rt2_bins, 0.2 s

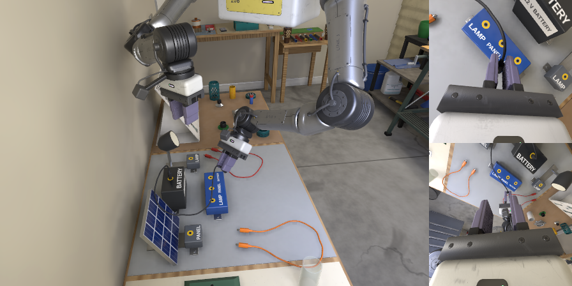R 492 86 364, 0 0 -100, 0 -100 0, 32. L 345 75 99, 69 -7 -72, -11 -99 0, 12. Base. Camera 889 556 697, -60 -57 -57, -66 75 -6

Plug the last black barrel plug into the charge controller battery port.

0 128 128 128 128 128 128 167 131 113 134 122 80 118 254 128 128 128
